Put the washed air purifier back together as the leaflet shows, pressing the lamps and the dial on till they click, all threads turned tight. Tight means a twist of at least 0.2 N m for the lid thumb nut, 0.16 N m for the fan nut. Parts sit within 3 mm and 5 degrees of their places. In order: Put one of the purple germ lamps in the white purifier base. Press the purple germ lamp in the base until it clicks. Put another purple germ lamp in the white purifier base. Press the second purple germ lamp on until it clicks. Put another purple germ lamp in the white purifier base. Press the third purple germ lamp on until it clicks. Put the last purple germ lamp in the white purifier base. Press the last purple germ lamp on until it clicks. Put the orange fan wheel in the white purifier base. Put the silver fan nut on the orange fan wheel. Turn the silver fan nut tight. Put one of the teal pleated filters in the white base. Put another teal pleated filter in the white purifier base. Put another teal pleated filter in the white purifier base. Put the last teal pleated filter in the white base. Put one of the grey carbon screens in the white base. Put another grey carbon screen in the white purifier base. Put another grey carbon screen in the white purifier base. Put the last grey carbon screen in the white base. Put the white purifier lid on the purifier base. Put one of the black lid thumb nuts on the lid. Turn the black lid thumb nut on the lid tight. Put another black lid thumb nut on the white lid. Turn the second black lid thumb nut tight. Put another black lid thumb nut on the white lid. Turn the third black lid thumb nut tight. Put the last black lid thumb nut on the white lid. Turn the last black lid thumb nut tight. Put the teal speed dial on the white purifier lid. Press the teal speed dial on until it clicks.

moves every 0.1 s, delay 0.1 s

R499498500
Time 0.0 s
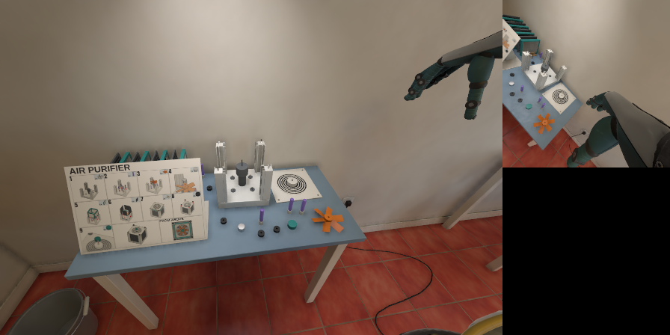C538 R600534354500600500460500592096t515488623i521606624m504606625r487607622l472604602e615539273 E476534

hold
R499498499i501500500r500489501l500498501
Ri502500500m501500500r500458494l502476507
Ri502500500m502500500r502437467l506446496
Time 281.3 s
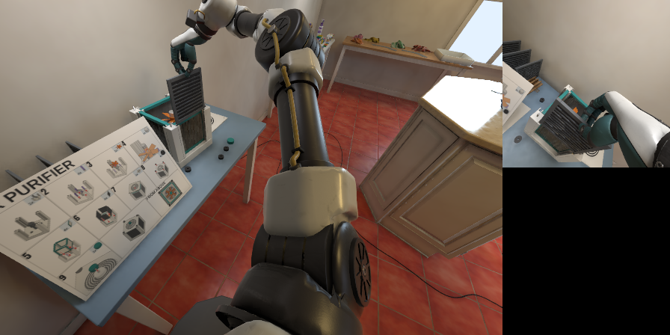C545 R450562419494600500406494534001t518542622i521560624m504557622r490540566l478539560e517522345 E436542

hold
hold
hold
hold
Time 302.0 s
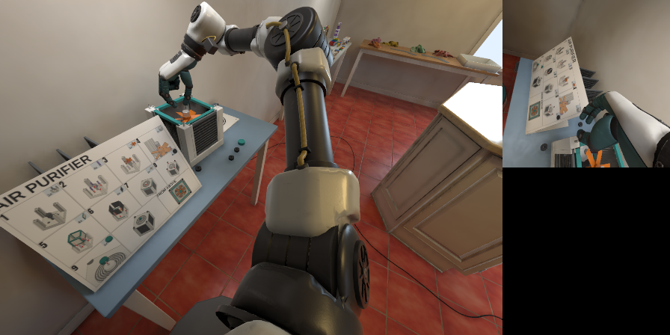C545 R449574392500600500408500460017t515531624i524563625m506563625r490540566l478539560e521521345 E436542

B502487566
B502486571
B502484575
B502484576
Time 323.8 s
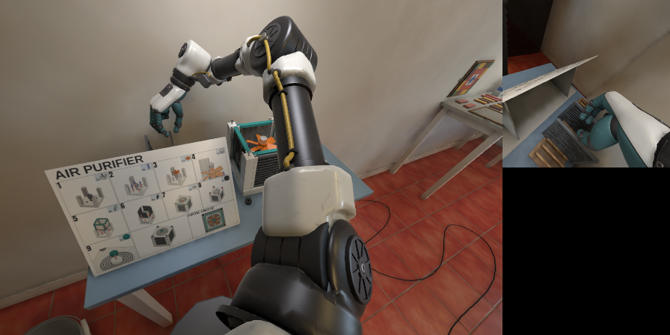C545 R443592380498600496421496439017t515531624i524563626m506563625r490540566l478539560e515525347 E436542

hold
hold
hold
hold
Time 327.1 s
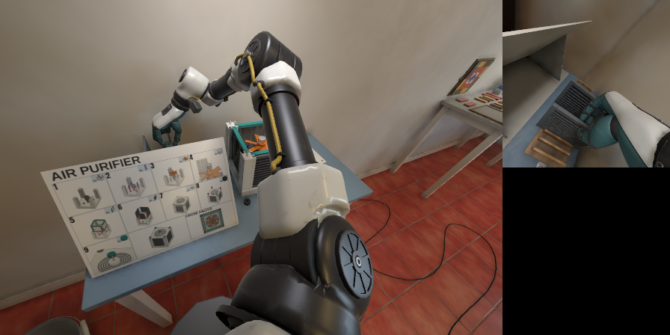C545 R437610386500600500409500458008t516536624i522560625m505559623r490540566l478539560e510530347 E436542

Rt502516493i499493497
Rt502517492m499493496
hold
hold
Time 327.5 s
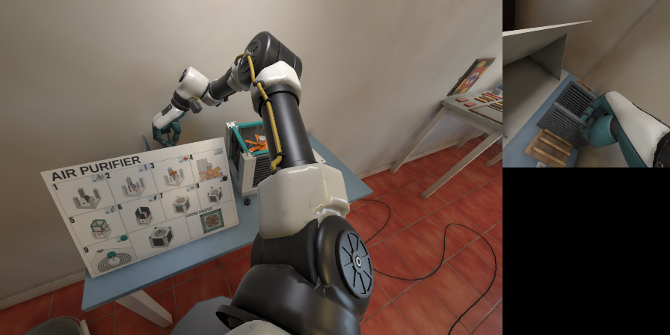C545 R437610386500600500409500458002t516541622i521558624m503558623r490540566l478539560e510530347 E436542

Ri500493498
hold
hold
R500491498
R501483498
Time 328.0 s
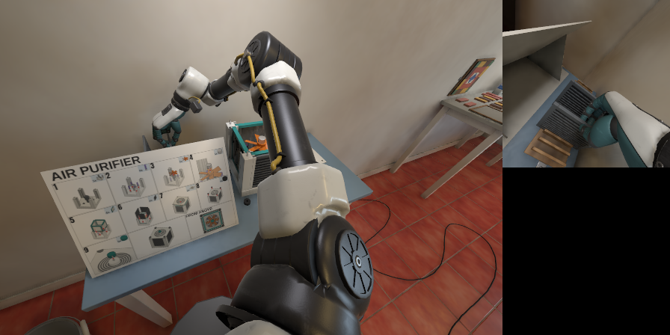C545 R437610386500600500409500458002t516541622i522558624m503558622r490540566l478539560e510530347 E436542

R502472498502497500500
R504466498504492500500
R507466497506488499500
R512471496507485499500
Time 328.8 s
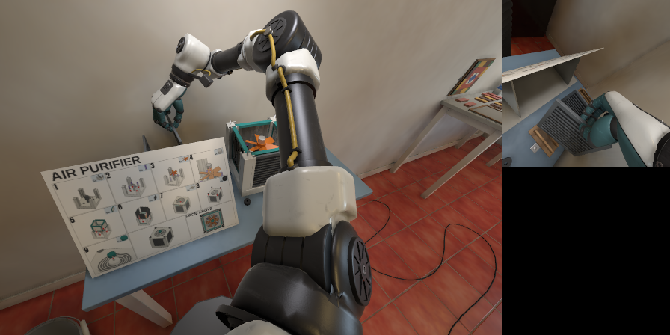C545 R444590385498599513425507434001t517542622i522559625m503557622r490540566l478539560e517523345 E436542

R524487495507483499500
R522488496507483499500
R519489497507482499500
R516491497506482500500
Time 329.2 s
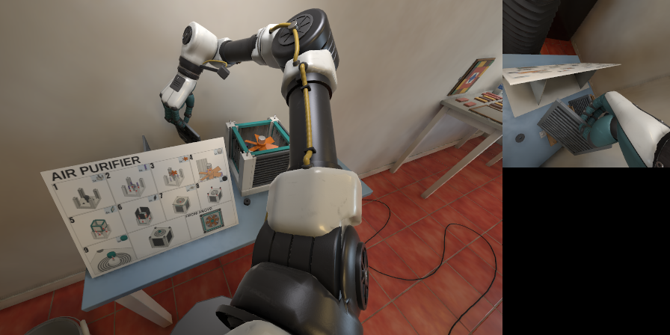C545 R454585384494597523445516418001t517542622i522559625m503557622r490540566l478539560e525521345 E436542

R513492498506482499500
R512492499506483499500
R511491499506483499500
R511492498506482499500
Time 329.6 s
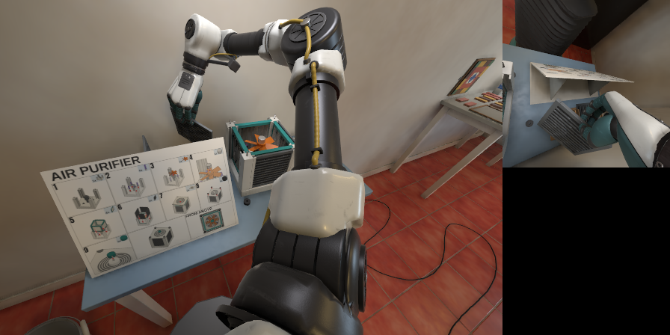C545 R460582385487595530469525408001t517542622i522559625m503557622r490540566l478539560e528520344 E436542

R509492499506482499500
R508493500505482498500
R508493500505482498500
R507494500505482498500
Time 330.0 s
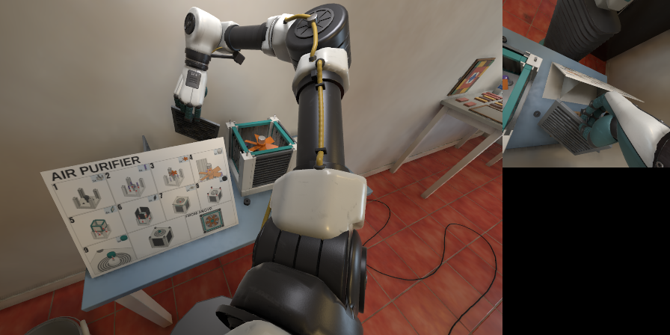C545 R463580385480592533495533406001t517542622i522559625m503557622r490540566l478539560e529519343 E436542

R507493500505482499500
R507493500505482498500
R506494500505482498500
R505494501504482498500
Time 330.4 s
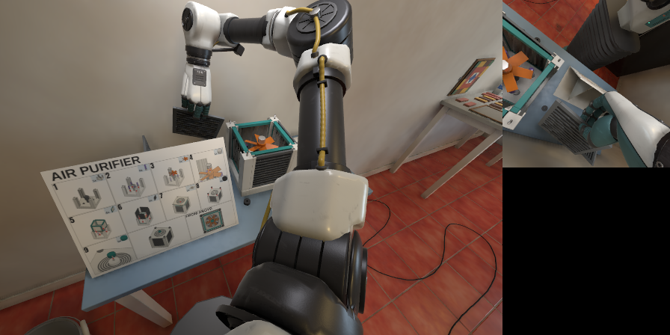C545 R466578386473590533521539411001t517542622i522559625m503557622r490540566l478539560e529517342 E436542

R505493501504482497500
R505493501504482497500
R504493501504482497500
R504493502504483497500
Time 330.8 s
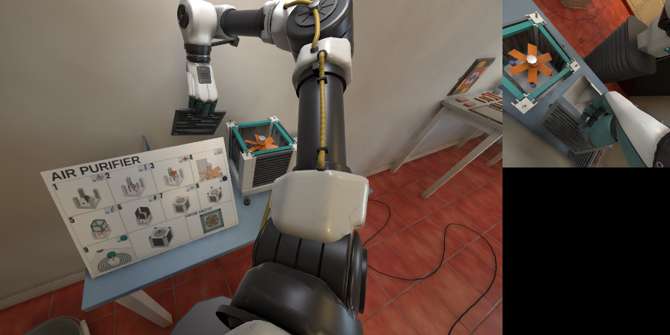C545 R468576387468590530546543422001t517542622i522559625m503557622r490540566l478539560e528515341 E436542

R505493501504483496500
R505493501504482496500
R506493501503482495500
R506493501503482495500
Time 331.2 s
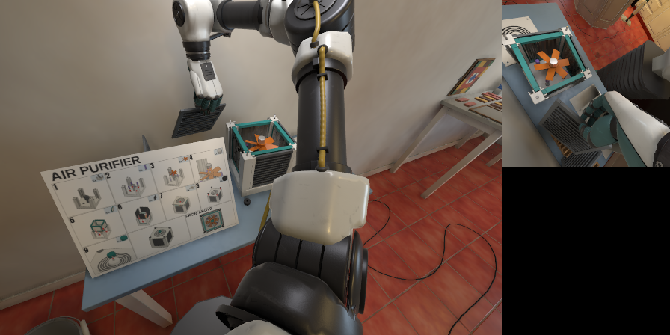C545 R469574388465590526567544440001t517542622i522559625m503557622r490540566l478539560e527512340 E436542

R506492501503482495500
R507492501502482495500
R508491501502483494500
R509490501502483494500
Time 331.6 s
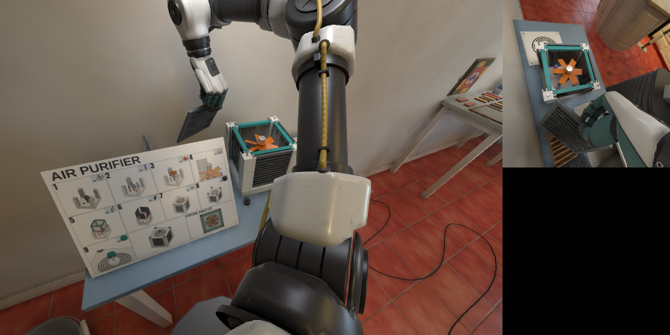C545 R472571389465592520584540462001t517542622i522559625m503557622r490540566l478539560e526510339 E436542

R509489500502483493500
R511489499502483492500
R513488499502483492500
R515487499501483492500
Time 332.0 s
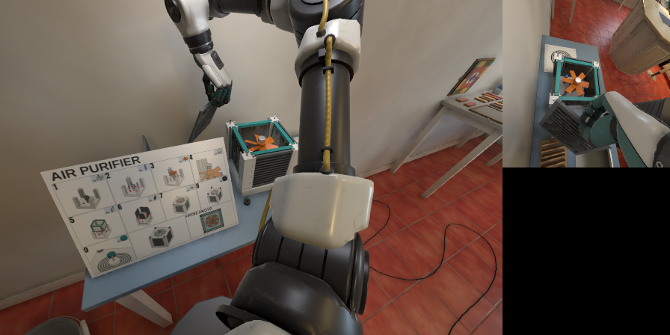C545 R476568390471595514594531487001t517542622i522559625m503557622r490540566l478539560e527508337 E436542

R519486498501484491500
R522485496501484490500
R522485496500485490500
R520487496500485490500
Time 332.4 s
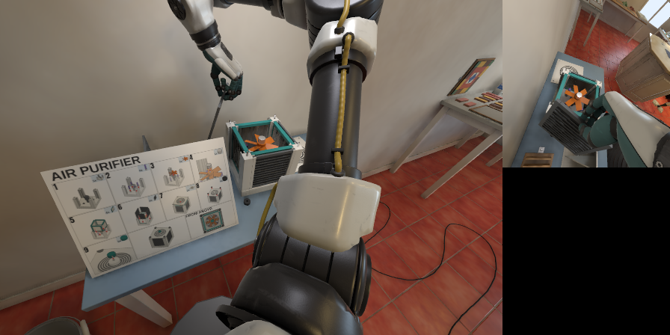C545 R484563389480598509598519511001t517542622i522559625m503557622r490540566l478539560e532506335 E436542

R516492496500485489500
R512496497500485488500
R507500498500487488500
R504502498500489489500
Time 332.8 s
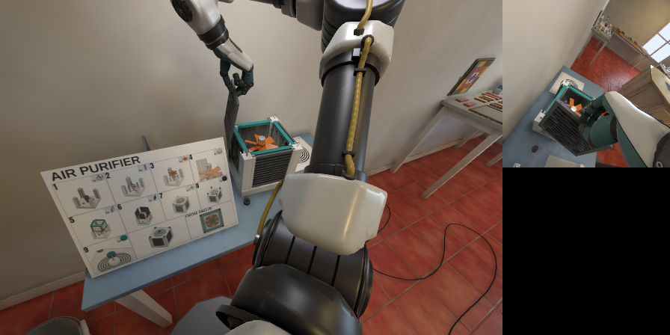C545 R492560388495600505594503533001t517542622i522559625m503557622r490540566l478539560e537506334 E436542

R502502498499492491500
R501501498499495495500
R500500499500498498500
hold
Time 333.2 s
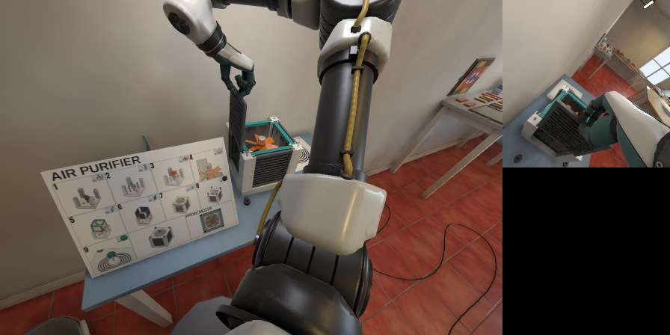C545 R494561388507600504589492545001t517542622i522559625m503557622r490540566l478539560e535505334 E436542

hold
R500497498
hold
hold
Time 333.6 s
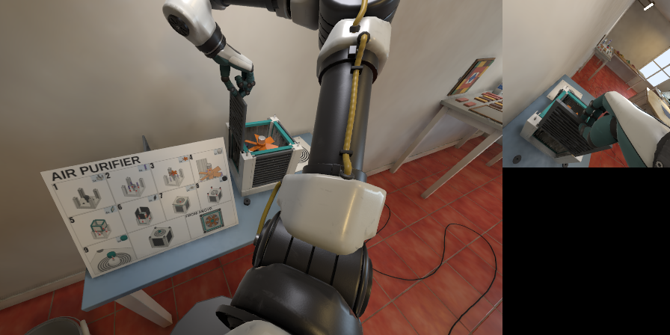C545 R493561388507600505589491545001t517542622i522559625m503557622r490540566l478539560e535505334 E436542

hold
hold
hold
R500499498501498499500
R500500497502497499500
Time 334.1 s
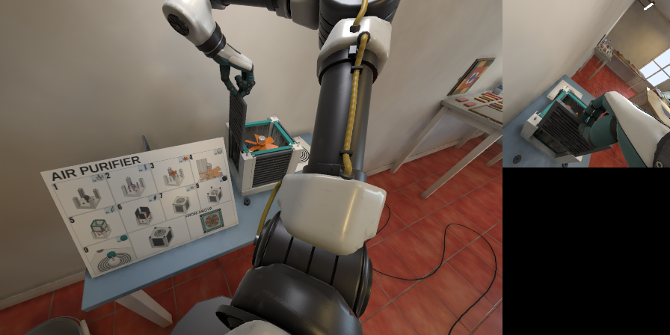C545 R493561388507600505589491545001t517542622i522559625m503557622r490540566l478539560e535505334 E436542

R500500497502498499500
R501500497502498499500
hold
hold
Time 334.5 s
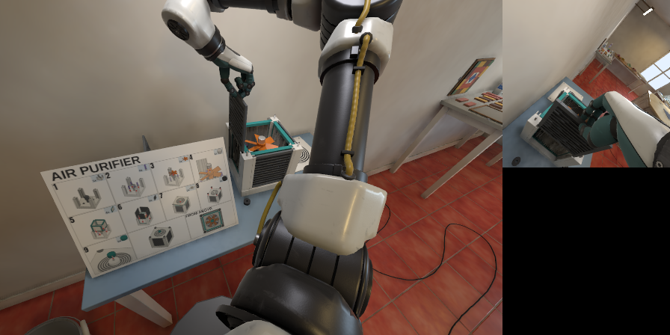C545 R493562388509599508587489548001t517542622i522559625m503557622r490540566l478539560e536506334 E436542

R500498499
hold
hold
hold
hold
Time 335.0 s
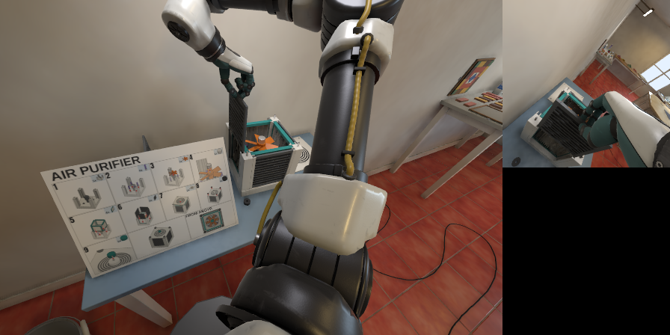C545 R493562388509599508587488549001t517542622i522559625m503557622r490540566l478539560e536506334 E436542

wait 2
R501500498
R501502498
R500502499
R500502499
R500502498
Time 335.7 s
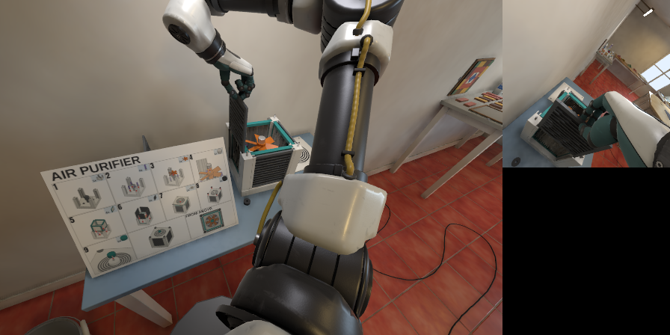C545 R494563388509599508587488549001t517542622i522559625m503557622r490540566l478539560e536506334 E436542

R500502498
R501501499
R501500499
hold
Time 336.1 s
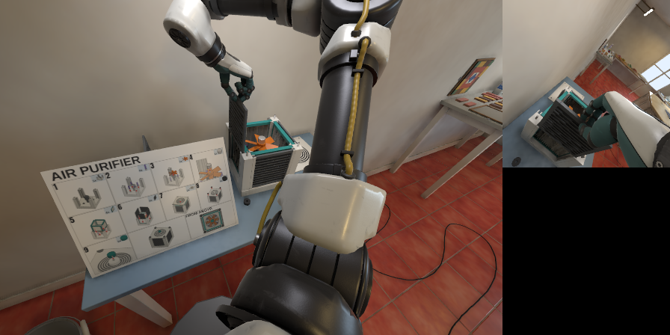C545 R494565388509599508587488549001t517542622i522559625m503557622r490540566l478539560e536507335 E436542

R500498498
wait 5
R500503498
R500510498
R500521499
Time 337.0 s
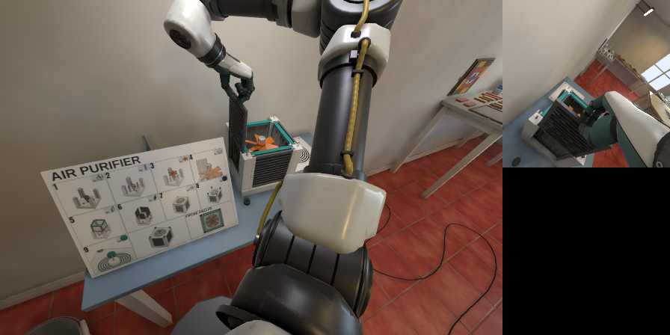C545 R494566388509599508587488549001t517542622i522559625m503557622r490540566l478539560e536508335 E436542

R500530499
R501536499
R501539498
R500538498
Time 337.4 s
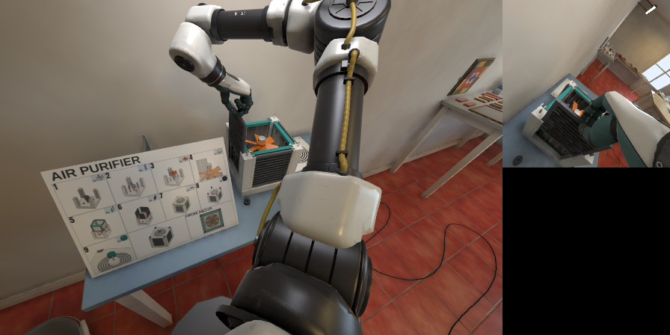C545 R494579388509599508587488549001t517542622i522559625m503557622r490540566l478539560e537514339 E436542

R500536498
R500529499
R501522499
R501515499
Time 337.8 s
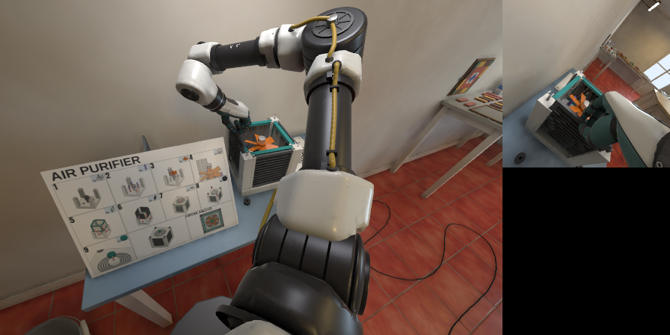C545 R494595388509599508587488549001t517542622i522559625m503557622r490540566l478539560e534520342 E436542

R501510498
R501504498
hold
Ri500495498
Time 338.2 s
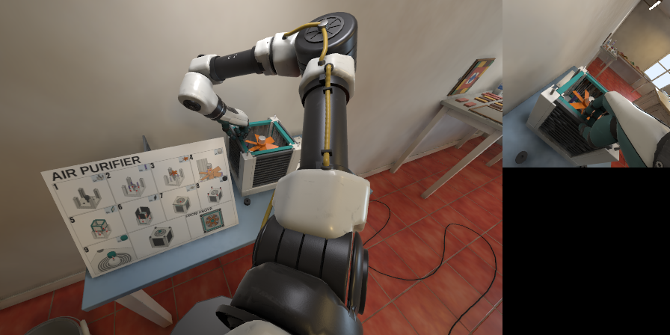C545 R494600388509599508587488549001t517541622i522559624m503557622r490540566l478539560e533521344 E436542

hold
Rt501512495i500496499m501495498
Rt500504499i500498500m500498500
Rt500499500i500501500m500501500
Rt500498500i500502500m500502500
R500498499
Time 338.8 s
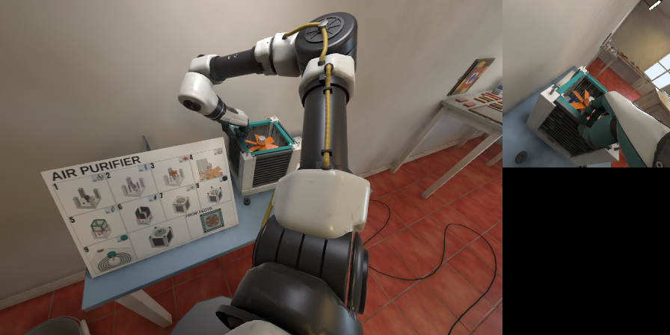C545 R494600388509599508587488549004t518539622i522560624m503558622r490540566l478539560e533521344 E436542

R500491499
R500484499500501501500m500497499
R498480499500505504500t499496501m501500501
R495479499500509507500t498494501i501501500m502503502
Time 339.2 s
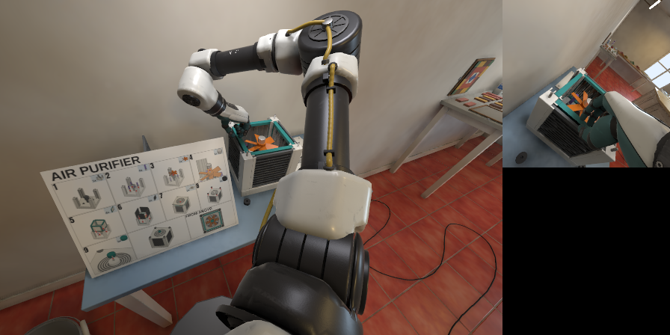C545 R494596388508599508587490547005t518539622i522561625m503557622r490540566l478539560e534521343 E436542

R491483500500513509500t498493502i501501501m502505503
R488488500500515510500i501501501m502504502
R485492500500516510500t499497501
R485495500500517509500i500501500
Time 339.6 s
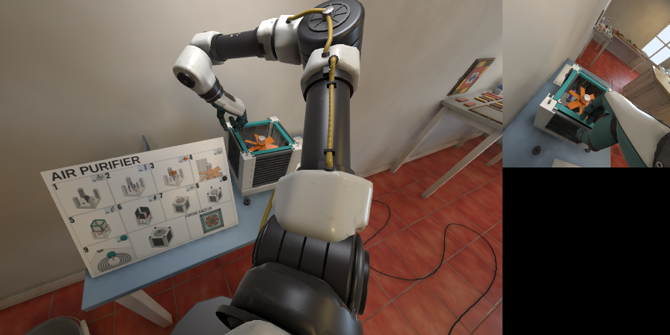C545 R489590388496600507596502529016t516532624i524563626m505562625r490540566l478539560e532517342 E436542

R484496500501517509500
R484496500501517509500
R484497499500517509500
R484498499500518508500
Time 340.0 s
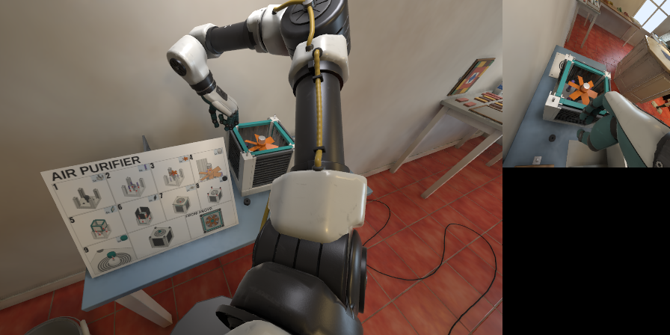C545 R481589389485598510599515504017t515531624i523563625m506563625r490540566l478539560e526514341 E436542

R484498499500518508500
R484498498500517508500
R484499497500518507500
R484499497500518506500
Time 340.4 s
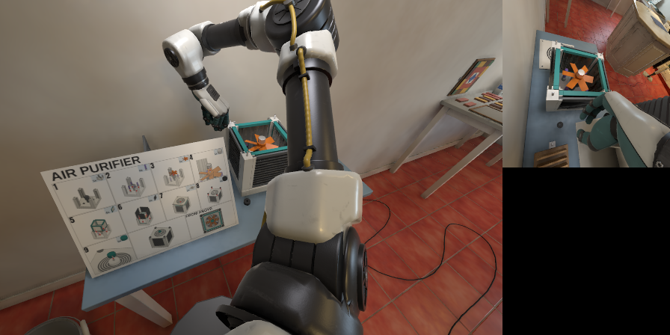C545 R474589389477596515594526477017t515531624i523563625m506563625r490540566l478539560e520514341 E436542

R484499497500518506500
R484499496500518506500
R484500496499518506500
R484500496499519505500
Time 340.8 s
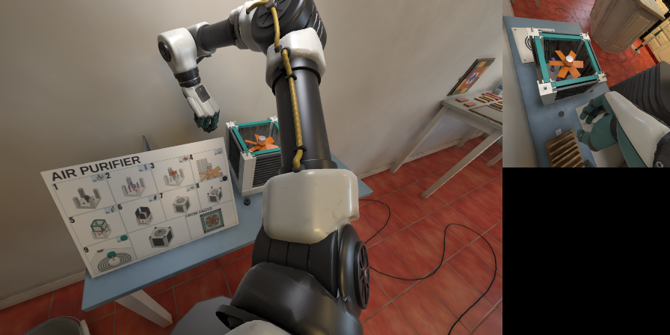C545 R466590388475594522582533453017t515531624i523563625m506563625r490540566l478539560e515514341 E436542

R484500495499519505500
R484500494499519505500
R484500494499518504500
R484501494499518504500
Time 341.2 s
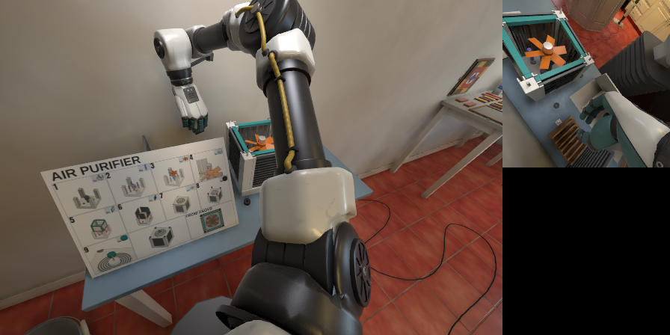C545 R459591387475593528562537431017t515531624i523563625m506563625r490540566l478539560e510515341 E436542

R484501493498519504500
R484501493498519504500
R483501493498519503500
R484501494498519503500
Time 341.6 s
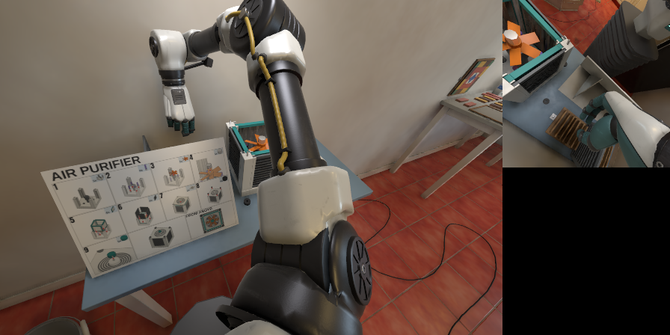C545 R452592385479593532538537415017t515531624i523563625m506563625r490540566l478539560e506516342 E436542

R484501494498518503500
R484500494498518503500
R484500494497519503500
R485501494497519503500
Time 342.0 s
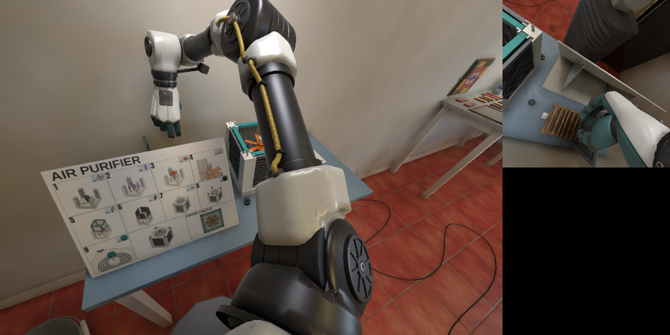C545 R444593383485593533512535407017t515531624i523563625m506563625r490540566l478539560e503518341 E436542

R485500494497518503500
R485500495496518503500
R485500495496519502500
R485500495496519502500
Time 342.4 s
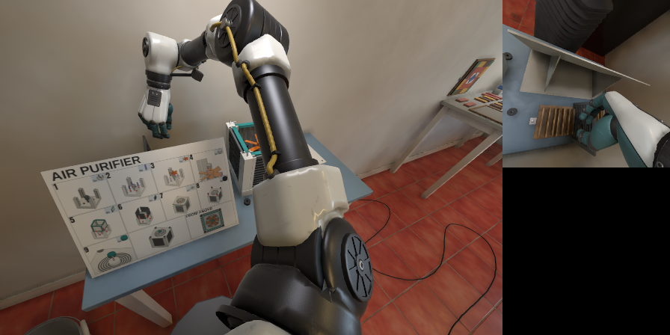C545 R438594381491595531483529406017t515531624i523563625m506563625r490540566l478539560e500519342 E436542

R485500495496518503500
R486500495495518502500
R486499496495518502500
R485499497495519502500
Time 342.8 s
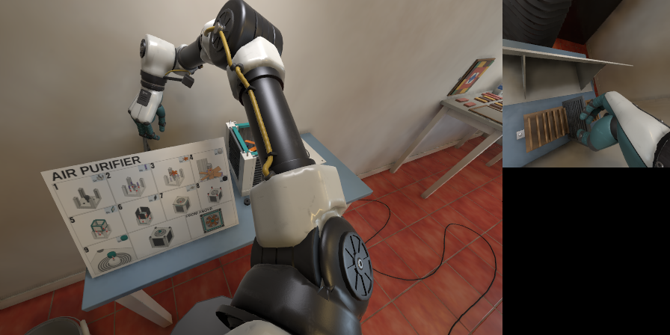C545 R431595380497596526457522412017t515531624i523563625m506563625r490540566l478539560e498520341 E436542

R486500496494518502500
R487500496494518502500
R488500497494518502500
R489501497494518502500
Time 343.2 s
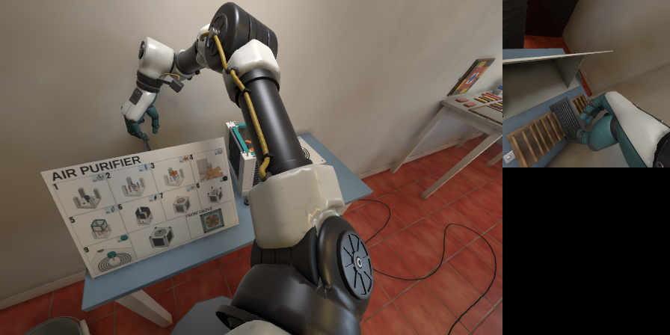C545 R425596379501598518434514426017t515531624i523563625m506563625r490540566l478539560e496521341 E436542

R489503497493518502500
R491504497493518502500
R493505498493516502500
R495505498494515502500
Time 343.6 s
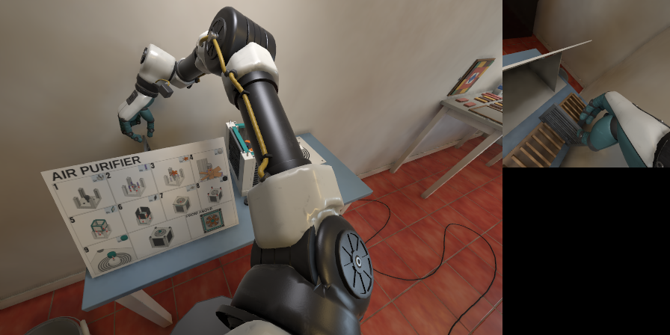C545 R421598378502600507416505446017t515531624i523563625m506563625r490540566l478539560e496523342 E436542

R497504498496511502500
R499502498497507501500
hold
hold
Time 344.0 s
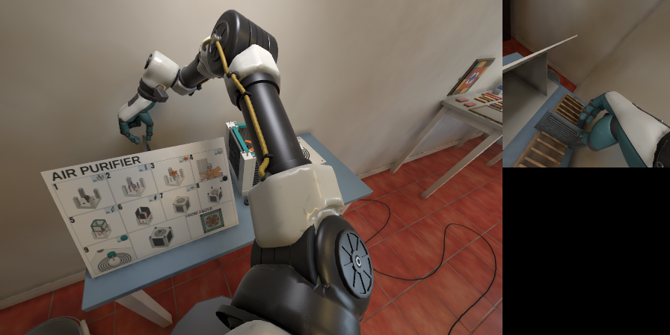C545 R419600377501600500409501458017t515531624i523563625m506563625r490540566l478539560e497524343 E436542

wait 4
R500503498
R500508498
R499515498
R499519498
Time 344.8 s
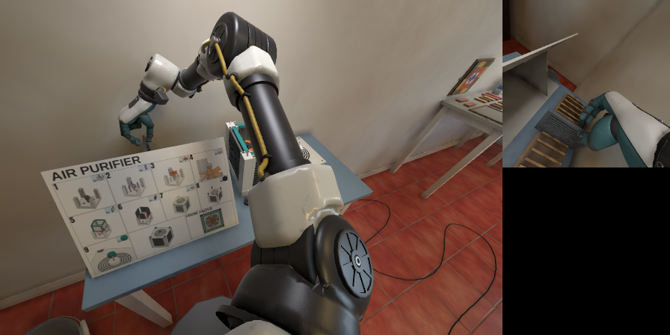C545 R419602377501600500409501458017t515531624i523563625m506563625r490540566l478539560e496524343 E436542

R500517498
R501511498
R501504498
hold
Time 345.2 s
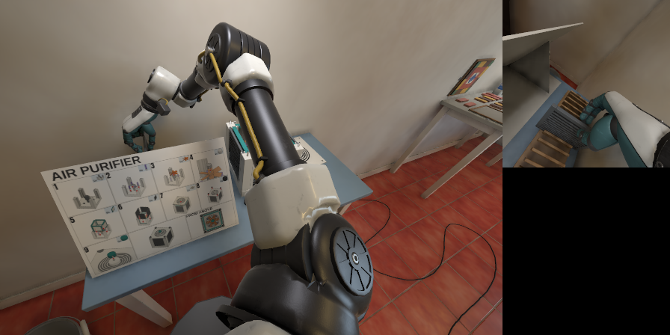C545 R419610377501600500409501458017t515531624i523563625m506563625r490540566l478539560e494528343 E436542

hold
R500498499t500506500i498497500m499496500
Rt502514496i498493498m499493497
Rt502515496i499493498m499493497
Rt502515495i499493498m499493497
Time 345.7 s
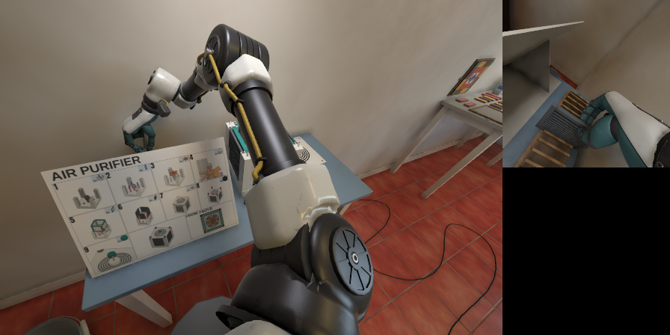C545 R419610377501600500409501458008t516537624i522560625m505559624r490540566l478539560e494528343 E436542

Rt502515494i499493497m499493496
Rt502516492
hold
Rt503515493m501493497
hold
